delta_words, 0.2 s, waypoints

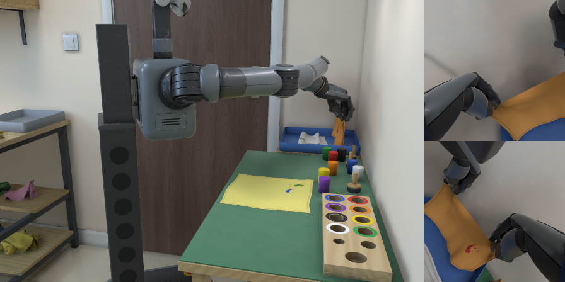R 515 319 1512, 27 96 -9, 96 -26 11, 0, tips 16 48 120, 25 59 124, 6 57 123, -13 54 121. L 564 320 1690, 25 97 8, -97 25 2, 0, tips 16 -50 119, 24 -53 124, 6 -56 125, -13 -49 121. Base. Camera 1220, 0 26 97, 100 1 0

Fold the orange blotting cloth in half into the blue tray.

R left 9 down 7 away 2 tipaway 0t506527484i498478491m500491496r500500500 L left 10 down 7 away 4 tipaway 0t507475484i498521489m500513493r500500500 B500500500
